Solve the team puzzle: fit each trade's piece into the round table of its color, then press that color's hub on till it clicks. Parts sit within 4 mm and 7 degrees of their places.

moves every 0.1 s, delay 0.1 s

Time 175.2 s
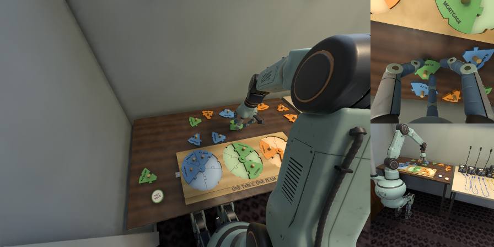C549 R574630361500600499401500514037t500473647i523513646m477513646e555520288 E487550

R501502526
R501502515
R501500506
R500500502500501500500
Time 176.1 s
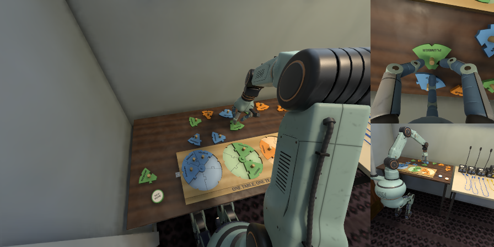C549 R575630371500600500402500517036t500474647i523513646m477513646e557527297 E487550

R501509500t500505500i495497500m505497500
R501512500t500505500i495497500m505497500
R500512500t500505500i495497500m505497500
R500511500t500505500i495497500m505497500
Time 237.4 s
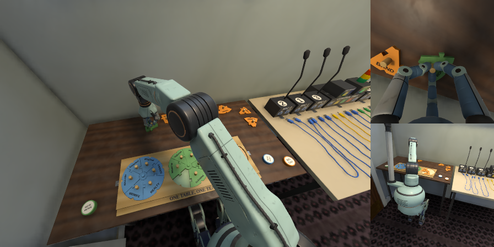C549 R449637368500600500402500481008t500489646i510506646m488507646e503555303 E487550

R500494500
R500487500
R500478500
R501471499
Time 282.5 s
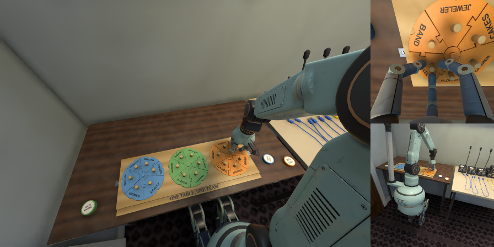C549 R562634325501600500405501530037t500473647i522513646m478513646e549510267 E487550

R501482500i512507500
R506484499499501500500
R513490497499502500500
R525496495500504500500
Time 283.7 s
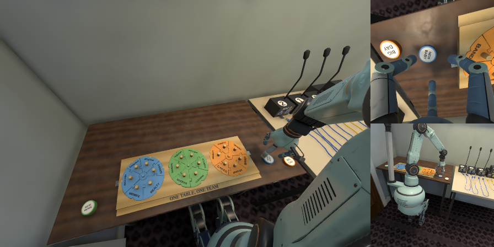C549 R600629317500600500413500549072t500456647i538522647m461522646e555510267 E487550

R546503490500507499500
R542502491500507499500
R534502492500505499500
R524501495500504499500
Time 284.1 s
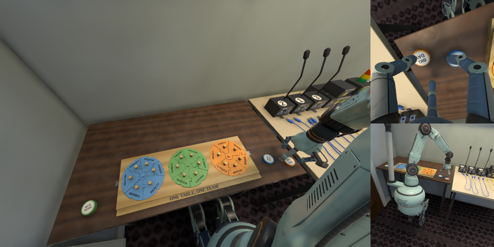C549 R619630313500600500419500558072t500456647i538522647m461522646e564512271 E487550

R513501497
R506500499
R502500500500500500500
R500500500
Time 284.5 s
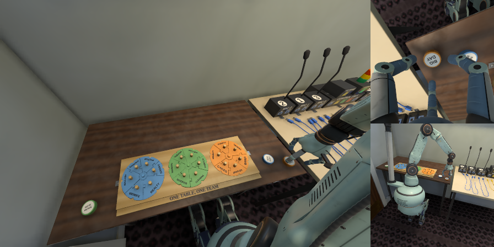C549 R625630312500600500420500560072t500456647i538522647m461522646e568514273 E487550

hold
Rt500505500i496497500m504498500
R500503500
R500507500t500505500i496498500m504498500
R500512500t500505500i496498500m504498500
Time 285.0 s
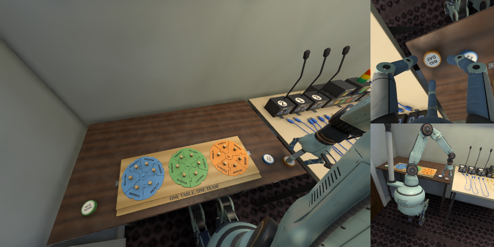C549 R625631312500600500420500560065t500460647i535520647m464521646e569514273 E487550

R499516500t500505500i496498500m504498500
R500516500t500505500i496498500m504497500
R500515500t500505500i496498500m504497500
R500511500t500505500i496498500m504498500
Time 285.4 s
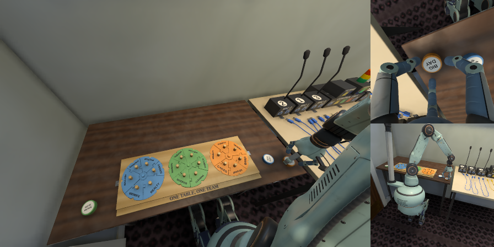C549 R624636311500600500420500560056t500465647i532518647m468519646e571515276 E487550

R499506500t500505500i496498500m504498500
R500503500t500505500i496497500m504498500
Rt500505500i496497500m504498500
Rt500501500i499499500m501499500
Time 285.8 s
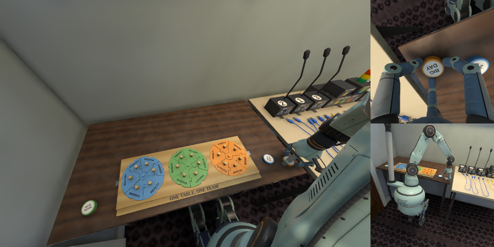C549 R624640312500600500420500560046t500471647i527516647m472516646e573517277 E487550

Rt500511495i485492494m515491494
Rt500522490i472484485m528483486
Rt500529484i464479476m536479477
R500499500t500528486i465480478
R500495500
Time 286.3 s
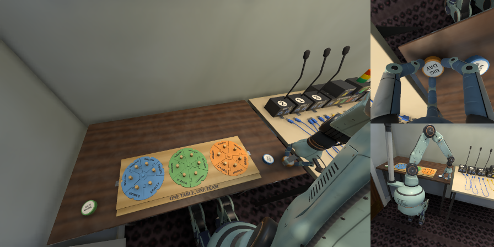C549 R624639312500600500420500560039t500475645i525514646m475515646e573517277 E487550

R499490499t500520490i472485483m529484483
R500480500t500521489i471484482m529483482
R499472500t500516492i479488486m522488486
R494475500t500512496i484493492m515492492
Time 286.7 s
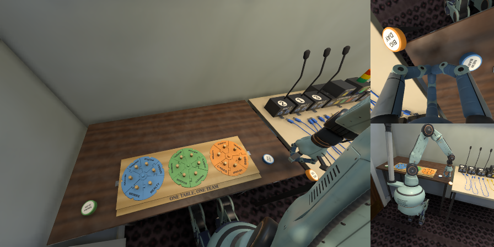C549 R624633311500600500420500560000t500492638i506502636m494502636e570515274 E487550

R492484501t500489509i510507511m490507511
Rt500493507i509507509m491506509
Rt500502505i506505507m494504507
Rt500510501i500500502m500500502
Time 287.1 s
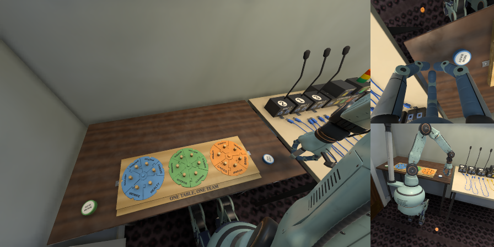C549 R622627312500600500420500560013t500485646i512507645m487507645e566512271 E487550

R500500500t500509500i497498501m503498501
Ri496498500m504498500
Ri496498500m505498500
R501492500t500484500i507504500m493504500
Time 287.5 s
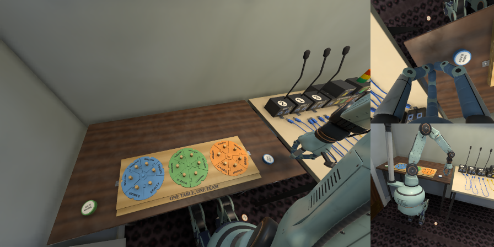C549 R622627312500600500420500560003t500495647i510506647m490506647e566512271 E487550

R502477500t500481500i514508500m487508500
R503465500t500481500
R503459500
R502467500m496502500
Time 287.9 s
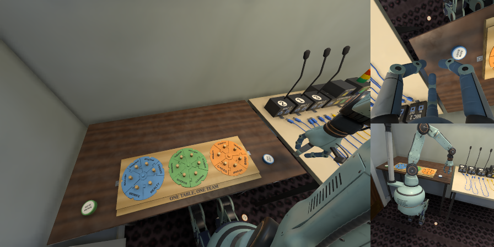C549 R623616312500600500420500560033t500476647i522512647m479512647e563511268 E487550

R501483501
R501494501
hold
hold
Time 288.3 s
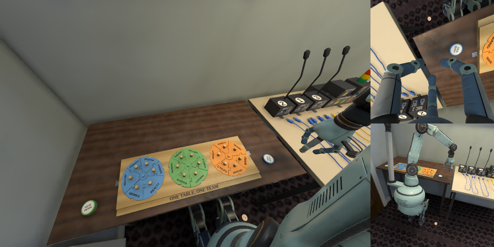C549 R623609312500600500420500560038t500473647i524514647m477514647e560510265 E487550

hold
E495500
E478501
E453501
E424502
E396502
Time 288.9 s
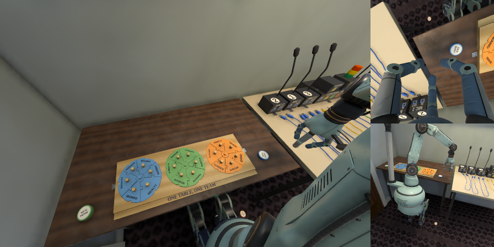C549 R617609321500600500416500554038t500473647i524514647m477514647e557510270 E483550

E372503
E353503
E339504
E332504
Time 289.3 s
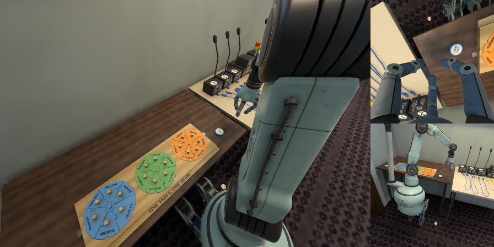C550 R558609367500600500400500506038t500473647i524514647m477514647e530509294 E454550

E333504
E338504
E352503
E371503
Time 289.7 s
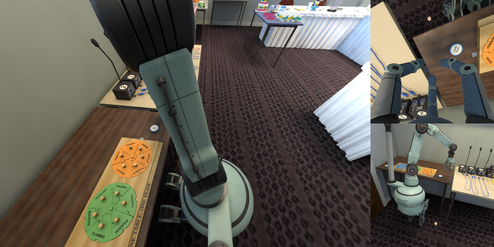C551 R441608368500600500426500432038t500473647i524514647m477514647e475509297 E408551

E397502
E426502
E457501
hold
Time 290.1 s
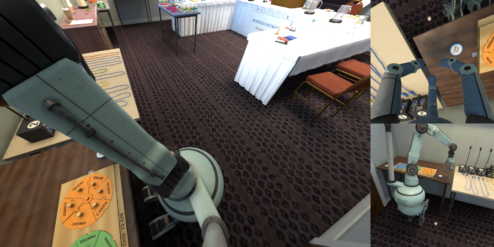C552 R391608333500600500460500409038t500473647i524514647m477514647e450509282 E384552

hold
hold
hold
hold
hold
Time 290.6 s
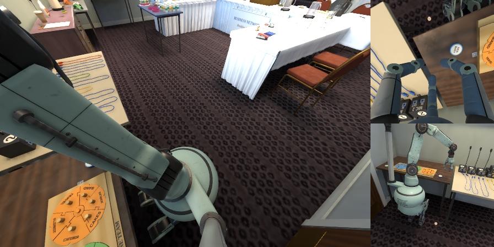C552 R384608325500600500466500406038t500473647i524514647m477514647e447509279 E380552

hold
B495499500
B486498500
B475497500
B464496501
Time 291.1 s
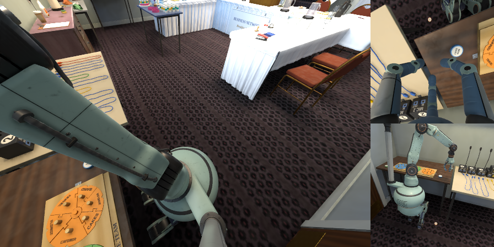C552 R384608325500600500466500406038t500473647i524514647m477514647e446509278 E380552

B456495501
B448494501
B443493500
B437492500
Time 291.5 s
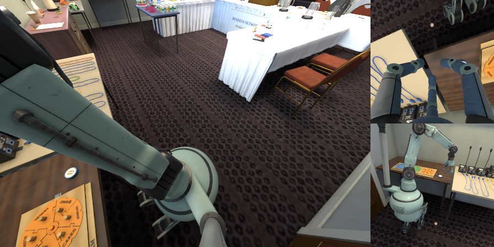C552 R384608325500600500466500406038t500473647i524514647m477514647e445509277 E380552

B435492501
B433492501
B433492501
B435492501
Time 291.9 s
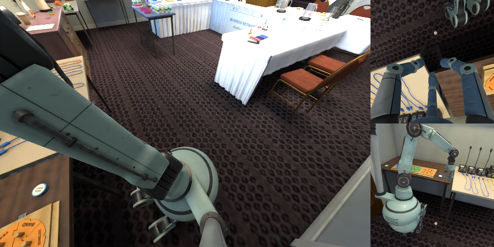C552 R384608325500600500466500406038t500473647i524514647m477514647e447509278 E380552

B437492501
B443493501
B449494500
B456495500
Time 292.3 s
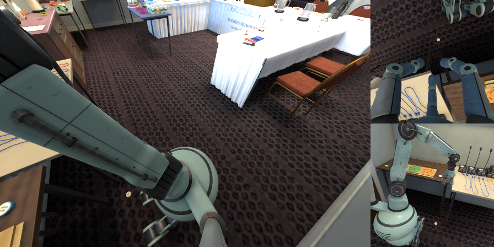C552 R384608325500600500466500406038t500473647i524514647m477514647e444509277 E380552

B464495500
B475496501
B485498501
hold
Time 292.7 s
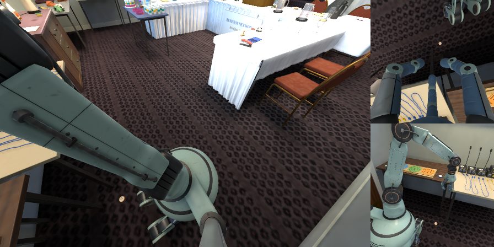C552 R384608325500600500466500406038t500473647i524514647m477514647e447509278 E380552

hold
hold
hold
hold
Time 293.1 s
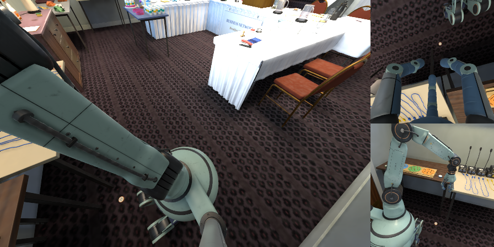C552 R384608325500600500466500406038t500473647i524514647m477514647e447509279 E380552

hold
hold
E502500
E514500
E535501
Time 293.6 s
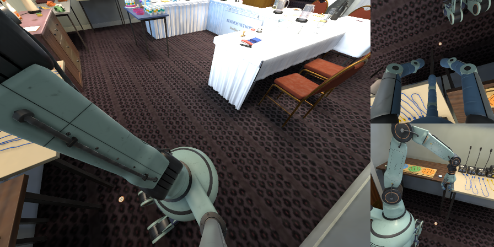C552 R384608326500600500466500406038t500473647i524514647m477514647e447509279 E380552

E564502
E593504
E619505
E641505
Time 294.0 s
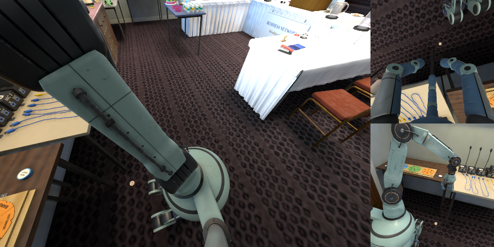C552 R415608354500600500441500419038t500473647i524514647m477514647e463509291 E396553

E657506
E668506
E669506
E665506
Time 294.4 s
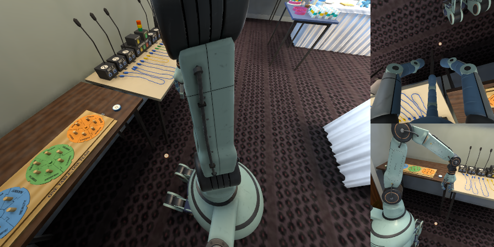C554 R524608378500600500401500483038t500473647i524514647m477514647e515508300 E440554

E655506
E638505
E615504
E589503
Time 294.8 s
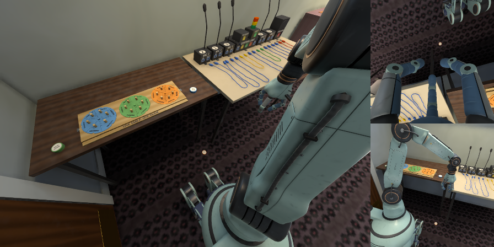C555 R599607342500600500408500539038t500473647i524514647m477514647e549508281 E473555

E558502
hold
hold
hold
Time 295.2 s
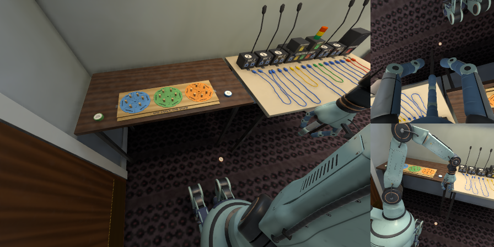C556 R624607313500600500420500561038t500473647i524514647m477514647e560507267 E488556

hold
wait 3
R500502500
R500508500e499508502
R500516501e497518503
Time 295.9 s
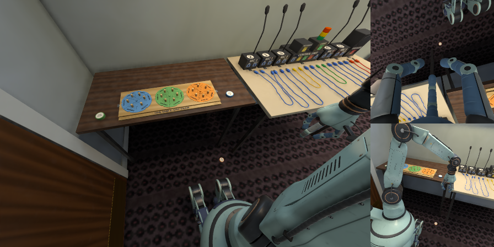C556 R624607312500600500421500561038t500473647i524514647m477514647e561507267 E488556

R500523501e497524505
R500527501e498524506
R500525500e498523506
R500522500e496523505
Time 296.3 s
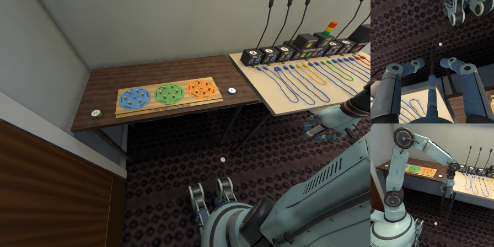C556 R625608310500600500421500561038t500473647i524514647m477514647e560506266 E488556

R500519500e495522504
R500518500e495521504
R500519500e496521504
R500518499e496520504
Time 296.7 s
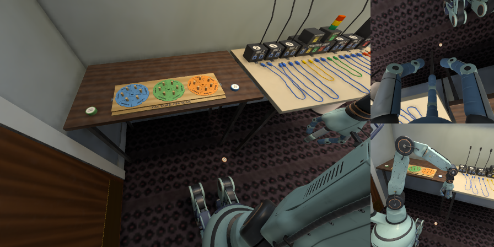C556 R626607306500600500421500561038t500473647i524514647m477514647e559506265 E488556

R500515499e496518502
R500507499e497511501
R500502499
hold
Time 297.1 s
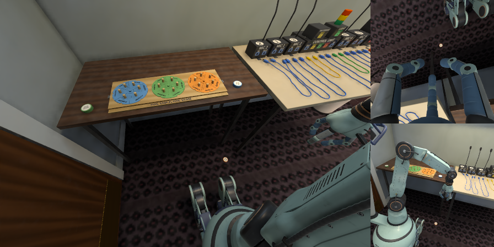C556 R626605304500600500421500561038t500473647i524514647m477514647e558507264 E488556

hold
hold
R501506501500502500500t500497500i502501500m497501500
R501514501500505500500t500485500i512507500m487507500
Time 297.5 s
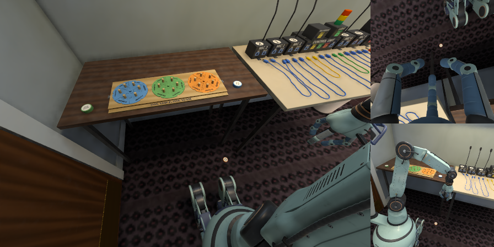C556 R626606304500600500421500561038t500473647i524514647m477514647e558507264 E488556

R502526502500509500500t500482500i515509500m485509500
R503537503500512500500
R504545504500515500500
R504548504500517500500
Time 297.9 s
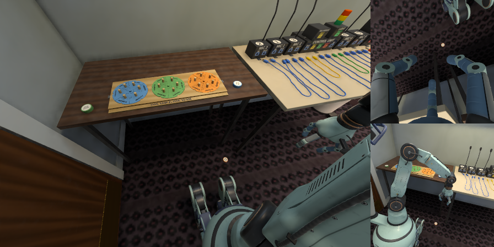C556 R627619305500600500431500572071t500456647i537522647m463522647e563509267 E488556

R504550503500517500500
R503550503500517500500
R503551503501518499500
R502550503501517499500
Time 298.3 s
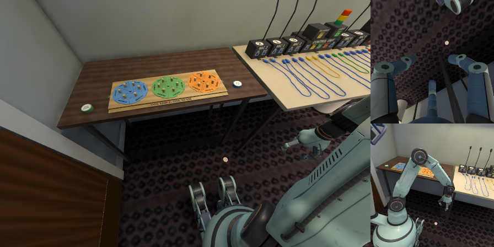C556 R629640307499600499452500588074t500455647i539523647m461522647e574515277 E488556

R501551502500517500500
R502550502500517500500
R501549502501517499500
R500549501501517499500
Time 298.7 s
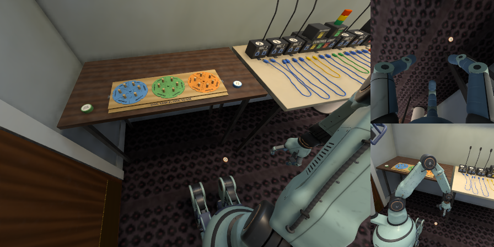C556 R630663308500600500476500597074t500455647i539523647m461523647e586526287 E488556

R499550501500518500500
R499549502500518500500
R499549502500517500500
R498551502500518500500
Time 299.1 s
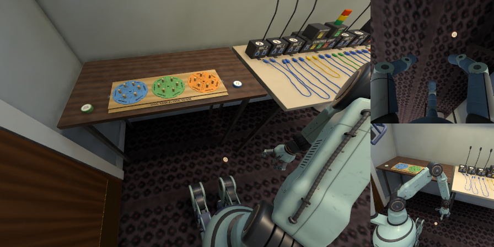C556 R629684308500600499503501600074t500455647i539523647m461523647e595540296 E488556

R497550503501518499500
R497549503501517499500
R496550504500517500500
R496549505500517500500
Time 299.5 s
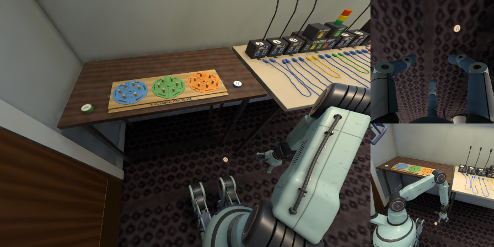C556 R628706309500600499529501596074t500455647i539523647m461523647e602559304 E488556

R496550505501518499500
R496548505501517499500
R494548505500517500500
R493549506501517500500
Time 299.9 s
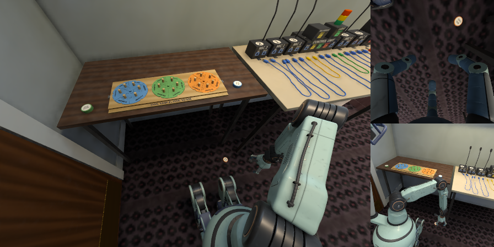C556 R626728311500600499554501584074t500455647i539523647m461523647e605579310 E488556

R490548505501517500500
R487549502500517500500
R484547501500516500500
R482548499501516499500
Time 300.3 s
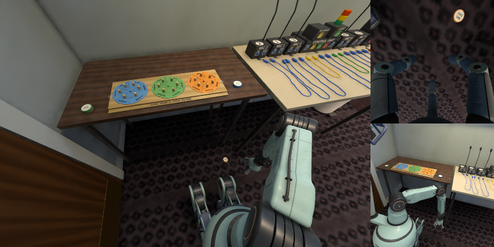C556 R621750312499600499573501568074t500455647i539523647m461523647e604599313 E488556

R482547498501515499500
R482546496501514500500
R481544495501512500500
R479543492500511500500
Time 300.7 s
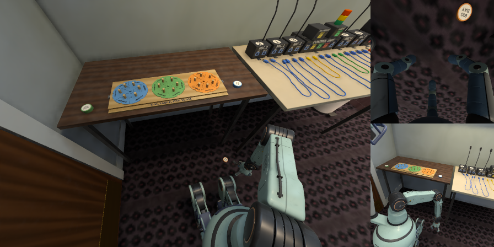C556 R612770311500600500587500550074t500455647i539523647m461523647e598619312 E488556

R478542489500510500500
R478540487501509500500
R480534487501507500500
R484527489500505500500
